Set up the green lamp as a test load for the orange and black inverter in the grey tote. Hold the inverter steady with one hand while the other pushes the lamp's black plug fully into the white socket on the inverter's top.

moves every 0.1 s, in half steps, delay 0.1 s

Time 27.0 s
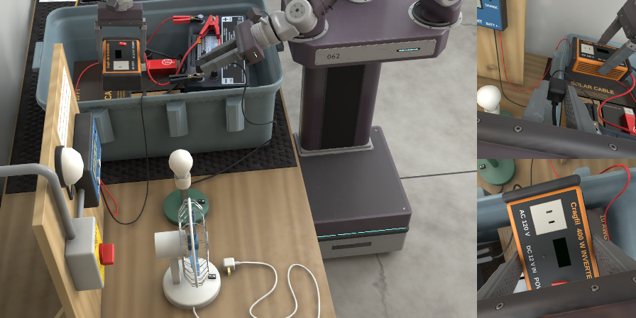C546 R414782605492597477401489487096e481701630 L466768582412545489488500599025e576708619

R601492480499500493500
R593496478501500494500
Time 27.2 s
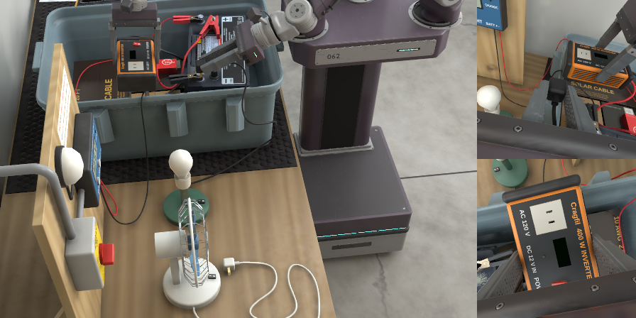C546 R424781603494597476401490487096e489695630 L466768582412545489488500599025e576708619

R584500479
R568504480500500496500
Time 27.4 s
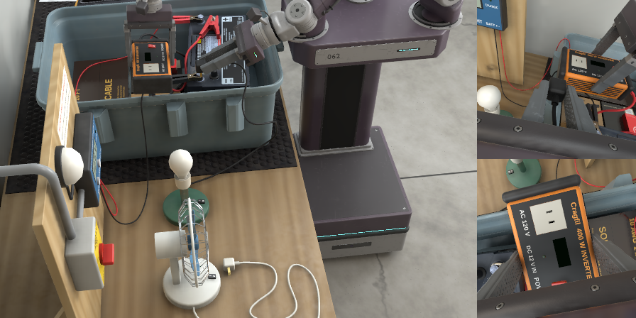C546 R433781600495597477401492487096e495690629 L466768582411545489488500599025e576708619

R554504483
R539502487
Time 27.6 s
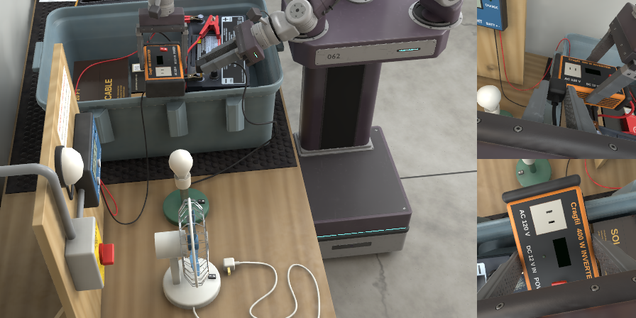C546 R441782598496597477401492486096e500688629 L466768582411545489488500599025e576708619

R526502490
R515498496
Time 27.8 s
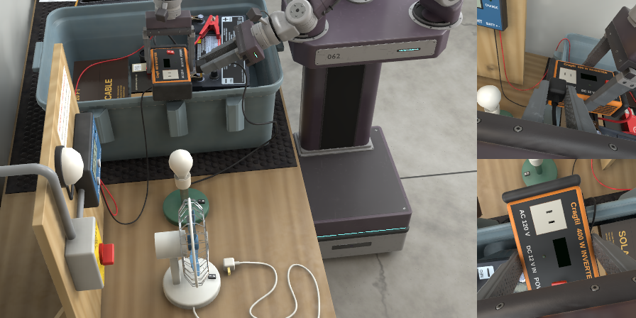C546 R445783597496597477401493486096e502687629 L466768582411545489488500599025e576708619

hold
hold
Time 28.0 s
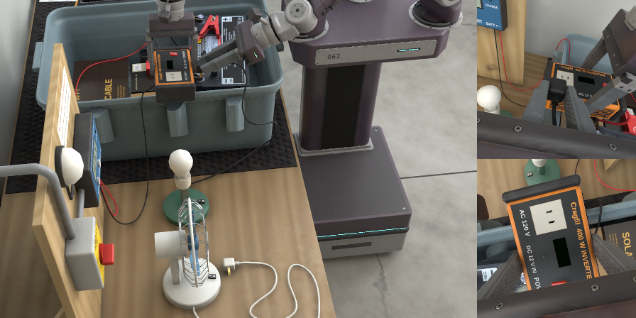C546 R446784596497597477401493486096e502687628 L466768582411545489488500599025e576708619

R504496500500502496500 L492498503
R505498498500502491500 L480498504
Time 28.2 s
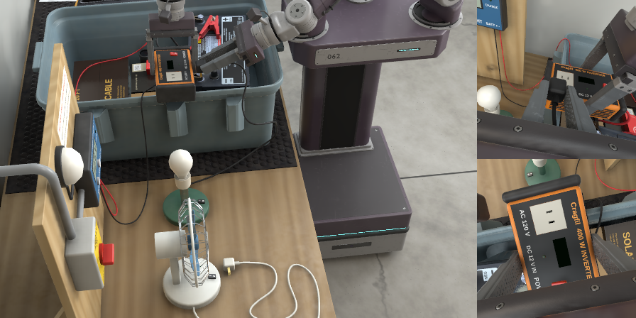C546 R446784596497597477401493486096e502687628 L466768582411545489488500599025e576708619

R505500498500502491500 L469498506
R503500499499502493500 L463500505
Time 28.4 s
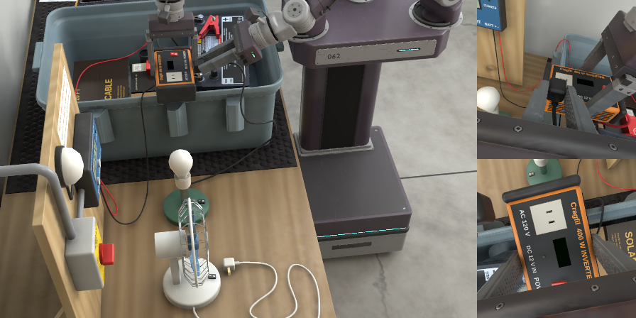C546 R447784596499598478401496486096e501687628 L464768583412545489488500599025e575710619

R504500500500502496500 L460500506
R504498502499502497500 L460498506
